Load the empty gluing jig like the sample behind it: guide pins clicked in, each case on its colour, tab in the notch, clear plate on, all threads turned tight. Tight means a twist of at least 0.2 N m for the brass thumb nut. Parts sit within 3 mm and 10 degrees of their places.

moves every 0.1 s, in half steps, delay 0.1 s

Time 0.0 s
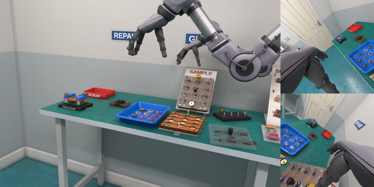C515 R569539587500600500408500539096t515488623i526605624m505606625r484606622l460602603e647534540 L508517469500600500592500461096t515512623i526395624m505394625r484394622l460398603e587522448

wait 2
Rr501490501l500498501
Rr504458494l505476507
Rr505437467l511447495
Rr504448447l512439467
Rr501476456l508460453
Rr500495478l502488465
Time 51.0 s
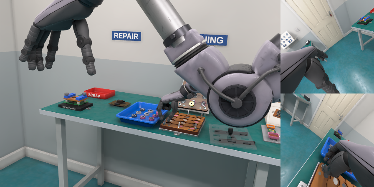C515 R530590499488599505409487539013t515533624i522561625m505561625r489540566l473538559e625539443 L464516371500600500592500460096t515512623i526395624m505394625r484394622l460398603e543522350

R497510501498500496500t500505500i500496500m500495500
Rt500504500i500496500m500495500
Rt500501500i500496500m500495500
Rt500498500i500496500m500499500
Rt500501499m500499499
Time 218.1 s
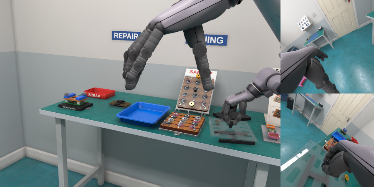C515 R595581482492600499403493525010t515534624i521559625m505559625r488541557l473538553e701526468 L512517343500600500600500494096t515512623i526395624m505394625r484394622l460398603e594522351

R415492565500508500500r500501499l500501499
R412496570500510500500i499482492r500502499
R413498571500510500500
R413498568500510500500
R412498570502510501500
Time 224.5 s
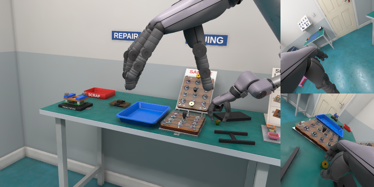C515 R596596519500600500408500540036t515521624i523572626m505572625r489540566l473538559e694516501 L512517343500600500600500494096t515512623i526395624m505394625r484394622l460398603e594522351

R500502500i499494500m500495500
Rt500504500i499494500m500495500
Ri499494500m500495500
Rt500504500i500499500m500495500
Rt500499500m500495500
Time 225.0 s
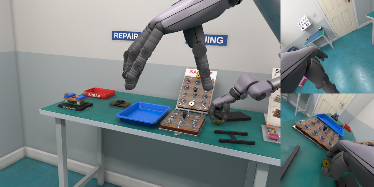C515 R596597519500600500408500540022t515527624i522564626m505564625r489540566l473538559e693517500 L512517343500600500600500494096t515512623i526395624m505394625r484394622l460398603e594522351

Rm500495500
Rt501504499i500495499m500499499
Rt501512497i499492498m500497498r500500498l500500498
R500496500501498498500t501511498i499494499m500499499r500500497
R500476500501494498500t501510498i500494499m500498499l500500497
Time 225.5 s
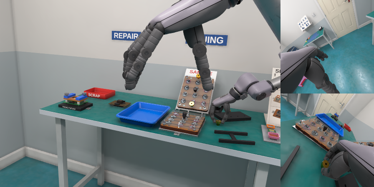C515 R596597519500600500408500540019t515528624i522562626m505561625r489540566l473538559e693517500 L512517343500600500600500494096t515512623i526395624m505394625r484394622l460398603e594522351

R498450503500488500500t501511498i499493498m500497499r500500497
R489426510500478500500t501511497i499491497m500496498r500500497l500500498
R474414515500468500500t501512497m500495498l500500498
R443438528498464499500t502514496i499491497r500500497l500500498
R414472543498464499500t502516496i499490497m500494498l500500498
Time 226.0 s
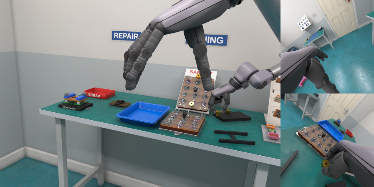C515 R594584520500600501403500525018t514529624i522562626m505560625r489540561l473538555e692501517 L512517343500600500600500494096t515512623i526395624m505394625r484394622l460398603e594522351

R395492550500466500500t503517495r500501497l500501498
R397498551500468500500r500501497l500501498
R411502544500470500500l500501498
R430506532500474500500
R457516520500484500500t502516495i499489496m500494497r500501499l500501499
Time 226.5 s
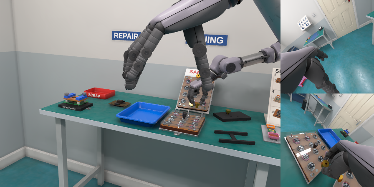C515 R570580533501600500400501495017t515529624i522562626m505560625r488541557l473539552e670507522 L512517343500600500600500494096t515512623i526395624m505394625r484394622l460398603e594522351

R478520510
R493514503
R499506502
hold
hold
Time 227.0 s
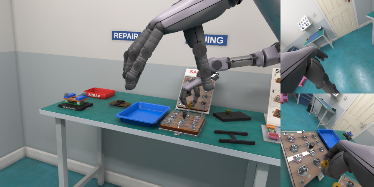C515 R564584535501600500401501488017t514529624i522562626m505560625r488542556l472540551e662513518 L512517343500600500600500494096t515512623i526395624m505394625r484394622l460398603e594522351

hold
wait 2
R500502500
R499506502
R498510503
R499512502
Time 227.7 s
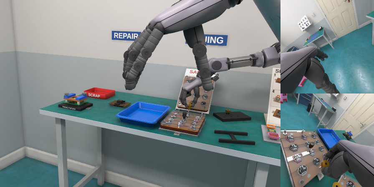C515 R563584536501600500401501488017t514529624i522562626m505560625r488542556l472540551e662514518 L512517343500600500600500494096t515512623i526395624m505394625r484394622l460398603e594522351

R500512500
R500512500m500496498r500501500
R500510500
R500510500
R500510500
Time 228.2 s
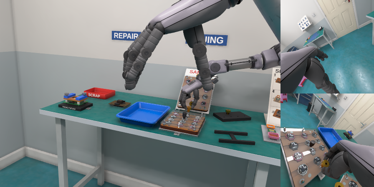C515 R563587536501600500401501488017t514530624i522562626m505560625r488543556l472540551e661516516 L512517343500600500600500494096t515512623i526395624m505394625r484394622l460398603e594522351

R500508500
hold
hold
R502502501500536500500t503520494i499487496m500493498
R502502501500572500500t504530488i499482493m500488495
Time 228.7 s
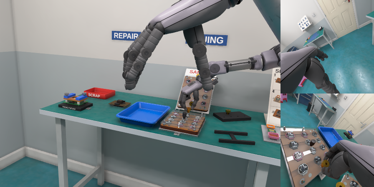C515 R563589536501600500400501497017t514529624i522562625m505560624r488543556l472540551e661518514 L512517343500600500600500494096t515512623i526395624m505394625r484394622l460398603e594522351

R503502499502594501500t504533486i498481492m500487494
R503502499503604499500t505534485i498479492m500486493
R501502498501608498500
R502502501500610500500
R502502501502612501500
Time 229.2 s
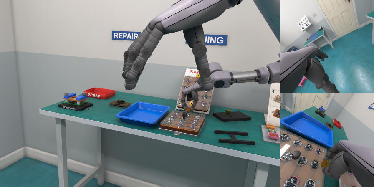C515 R563589536500600499429501570015t513531624i522562626m505560625r488543556l472540551e661528500 L512517343500600500600500494096t515512623i526395624m505394625r484394622l460398603e594522351

R503502499503610499500
R501502498502610497500
R500502500499610497500
R501502498499608497500
R501502498501608498500t508534485m500487494
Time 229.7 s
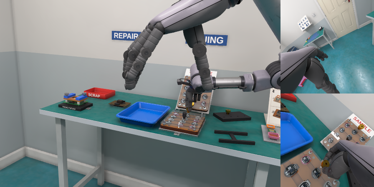C515 R563589536499600499519501598015t512530624i522561625m505559624r488543556l472540551e639535485 L512517343500600500600500494096t515512623i526395624m505394625r484394622l460398603e594522351

R501502498501610498500
R501500498499610497500t508532486i498480492
R500502500499610497500t503516495i499490497m500494498
R500502500499608497500t499500500i500499500m500501500
R500500500498554499500t499500500i500501500
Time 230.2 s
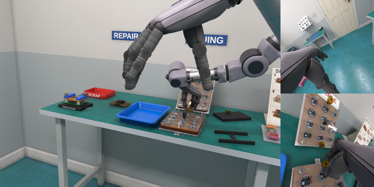C515 R564589536500600500595500530017t513529624i522562626m505560625r488543556l472540551e605519485 L512517343500600500600500494096t515512623i526395624m505394625r484394622l460398603e594522351

R499500502498472499500t499500500m500501500
R500504500500410500500t500500499i500500499
R498502499500390500500t500499499i500501499m500500499
R497500501500390500500t501496500i500505500m500505500r500499501l500500501
R497498501499390502500t502493500i501507500m500510500r500498505l500499504
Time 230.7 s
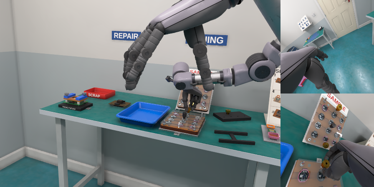C515 R563589536501600500560500580023t512527624i522566625m505563625r488543556l472540551e622530482 L512517343500600500600500494096t515512623i526395624m505394625r484394622l460398603e594522351

R498500499499388502500t502495501m500510500r500497507l501498505
R501500498500390500500t502498500i500503499m500506500r500498507l501498506
R503500499502388501500m500501501r500499505
R502500501501390503500t501501500i500499500m500498500r500500503l500500503
R502500501499390502500m500498500r500500502
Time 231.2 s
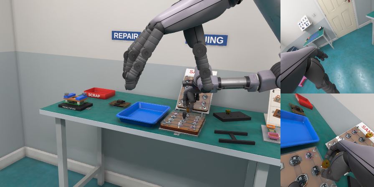C515 R563589535501600500474500597034t515522624i523571625m505572625r489540564l473537558e645535486 L512517343500600500600500494096t515512623i526395624m505394625r484394622l460398603e594522350

R503500499497390501500
R502498501496390502500
R502498501496392502500
R501498503499398502500
R501500503499404502500
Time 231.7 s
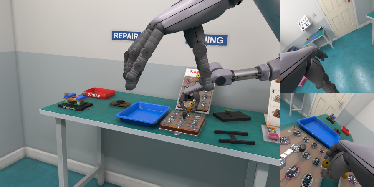C515 R564589535501600500406501533033t515523624i523571625m505570625r489540566l473538559e663525505 L512517343500600500600500494096t515512623i526395624m505394625r484394622l460398603e594522350

R501500503497408501500
R500498504497408501500
R498498503497410501500
R499498502497404501500t500503500i500496500m500496500
R499496502497396498500t500504500i500495500
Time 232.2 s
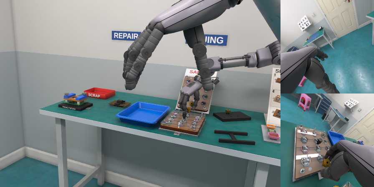C515 R564589536500600501412501452033t515523624i523570625m505570625r489540566l473538559e655515517 L512517343500600500600500494096t515512623i526395624m505394625r484394622l460398603e594522351

R497496501497390498500t500504500m500495500
R496496500498390499500t500504500i500499500m500501500
R499496497497420498500t500504500m500501500
R500496496497462498500i500501500
Rt500504500
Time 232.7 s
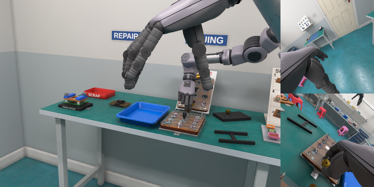C515 R563589536499600500477500403024t515529624i522568626m505568625r489540566l473538559e621512511 L512516343500600500600500494096t515512623i526395624m505394625r484394622l460398603e594522351

Rt500501500i500498500m500499500
Rt501509497i499493498m500495498r500500499l500500499
Rt502521492i499487496m500489496r500500497l500500497
Rt504532486i499483494m500485493
Rm500487495r500500497
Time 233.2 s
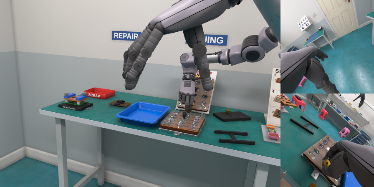C515 R564589536500600500477500403018t515532623i522565625m505564624r489540564l473538557e621512511 L512517343500600500600500494096t515512623i526395624m505394625r484394622l460398603e594522351

R498498496t505531486i499484495m500487495r500500497l500500498
Rl500500498
Rr500500497l500500498
Rr500501497l500501498
R498500499500512500500
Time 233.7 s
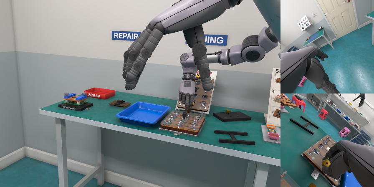C515 R564589536500600500477500403017t514532623i522564625m505563624r489540560l473538554e621512511 L512517343500600500600500494096t515512623i526395624m505394625r484394622l460398603e594522351

R498502499500552500500t506532486r500501498l500501498
R498502499500590500500
R501500498500608500500t504531486i499483494r500501498l500501498
R499500497500608500500
R500500496501604503500
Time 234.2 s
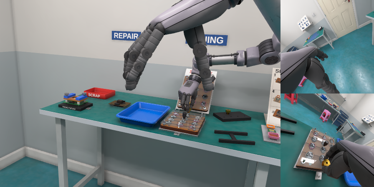C515 R564589536502600500418502442016t515532623i522564625m505563624r488542556l472540551e649515517 L512517343500600500600500494096t515512623i526395624m505394625r484394622l460398603e594522350

R499500497501596503500
R498500496501592503500
R497500498501592503500
R497500498501596503500
R497500498502598501500
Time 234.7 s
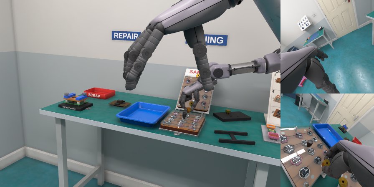C515 R564589536501600499401501514016t514533623i522564625m505563624r488542556l472540551e662519512 L512517343500600500600500494096t515512623i526395624m505394625r484394622l460398603e594522350

R496500500502606501500
R496500500503608499500
R496500500503612499500t507531486r500501500
R494500501503612499500
R496498502501610498500
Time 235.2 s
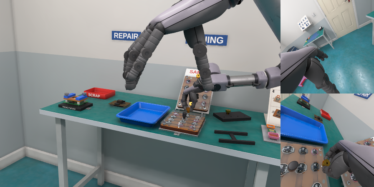C515 R563589535500600499454501589016t514533623i522564625m505563624r488543556l472540551e656532493 L512517343500600500600500494096t515512623i526395624m505394625r484394622l460398603e594522351

R496498502501612498500
R496500502501612498500
R496500502501612498500
R496498502501612498500
R498498503499612497500
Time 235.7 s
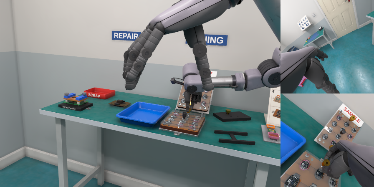C515 R563589535499600499549501587016t515532623i522564625m505563624r488543556l472540551e630533483 L512517343500600500600500494096t515512623i526395624m505394625r484394622l460398603e594522351

R498498503499610497500t503519493i499490497m500493497
R500498504499602497500t500503499i500498499m500499499
R501498503499586497500t500499500i500501500m500501500
R502498501501526498500
R500498500501456498500t501500500i500501500
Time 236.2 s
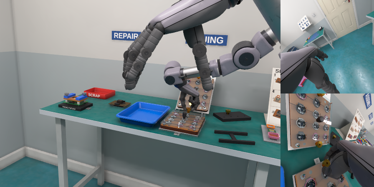C515 R563589536500600500598500520020t514530624i522566625m505565624r488543556l472540551e602517486 L512517343500600500600500494096t515512623i526395624m505394625r484394622l460398603e594522351

R502502497500410500500t501499500i500501500m500499499
R501502498500396500500t500497500i500504500m500503500
R501500498500390500500t500493500i501506500m500506500r500498504l500499503
R501500498500388500500i500504500m500507500r500497506l500499504
R503500499500386500500i500501500m500503500r500497507l500499505
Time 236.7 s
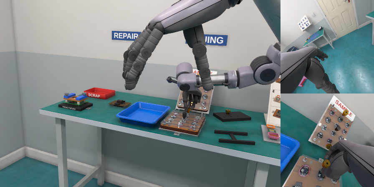C515 R563589536500600499552500585030t515526624i523571625m505570624r488542558l473539553e622530482 L512517343500600500600500494096t515512623i526395624m505394625r484394622l460398603e594522351

R503500499500388500500m500500501r500499506l500499505
R502500501500390500500i500499500r500500504l500499504
R500500500499388502500
R502500501499388502500r500500501
R502498501499390502500t500500501l500500501
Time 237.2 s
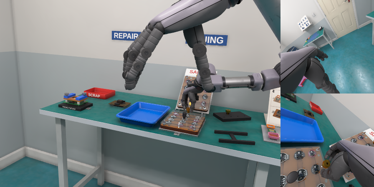C515 R563589535501600500456501590033t515523624i523571625m505571625r489540565l473538559e650534489 L512517343500600500600500494096t515512623i526395624m505394625r484394622l460398603e594522350

R502498501499390502500
R502498501499392502500
R501500503498398503500
R500500504499404502500
R501500506497408501500
